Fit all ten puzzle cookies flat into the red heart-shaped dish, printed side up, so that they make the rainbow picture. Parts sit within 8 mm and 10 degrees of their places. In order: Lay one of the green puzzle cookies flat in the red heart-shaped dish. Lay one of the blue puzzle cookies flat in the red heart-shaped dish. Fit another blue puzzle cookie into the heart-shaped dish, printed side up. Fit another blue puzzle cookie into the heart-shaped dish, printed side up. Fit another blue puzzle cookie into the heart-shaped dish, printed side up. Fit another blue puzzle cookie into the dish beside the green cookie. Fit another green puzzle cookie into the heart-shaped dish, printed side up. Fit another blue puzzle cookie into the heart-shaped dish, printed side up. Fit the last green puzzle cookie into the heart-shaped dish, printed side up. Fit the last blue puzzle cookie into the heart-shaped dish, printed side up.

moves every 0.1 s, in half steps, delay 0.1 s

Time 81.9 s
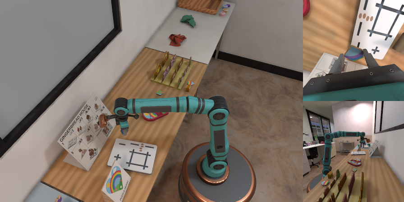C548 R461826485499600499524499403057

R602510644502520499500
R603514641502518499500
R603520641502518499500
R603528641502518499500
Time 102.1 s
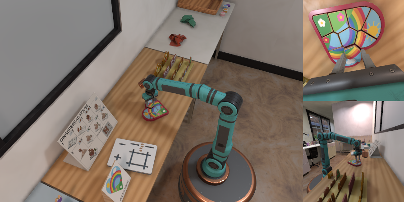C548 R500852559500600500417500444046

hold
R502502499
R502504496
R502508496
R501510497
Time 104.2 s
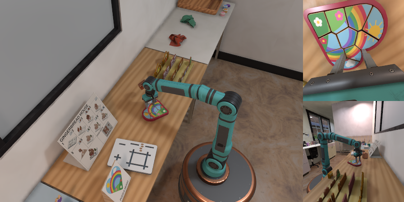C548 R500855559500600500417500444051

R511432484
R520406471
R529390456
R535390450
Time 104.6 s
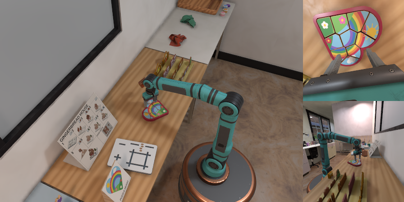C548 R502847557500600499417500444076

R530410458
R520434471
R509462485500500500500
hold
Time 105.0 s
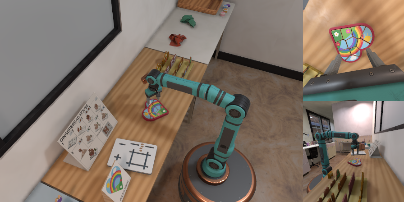C548 R506831551500600500417500444076

R503492498
hold
R502496499
hold
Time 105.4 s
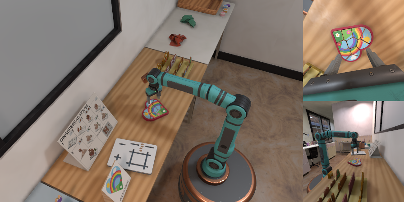C548 R507829550500600500417500444076

hold
hold
hold
hold
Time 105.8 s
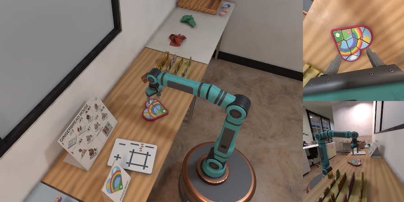C548 R507829550500600500417500444076

hold
hold
hold
hold
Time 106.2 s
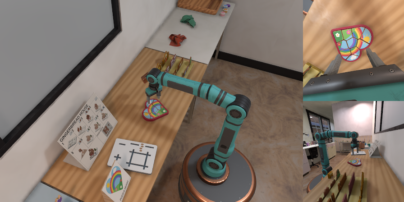C548 R507829550500600500417500444076

done
